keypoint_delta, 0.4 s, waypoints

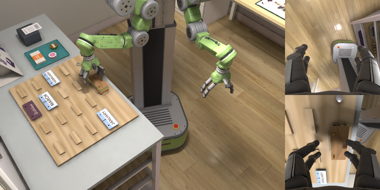R -294 1193 1147, 0 100 0, 79 0 62, 68, tips 18 -42 147, 18 42 147, -18 42 147, -18 -42 147. L 365 1187 1035, 0 100 0, -98 0 -20, 126, tips 18 74 147, 18 -74 147, -18 -74 147, -18 74 147. Base. Camera 1285, -1 76 65, 100 2 0

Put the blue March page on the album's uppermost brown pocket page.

R365509444497500498504499504t500500500i500500500m500501500r500500500 L499500499500500500500499500 B500500500
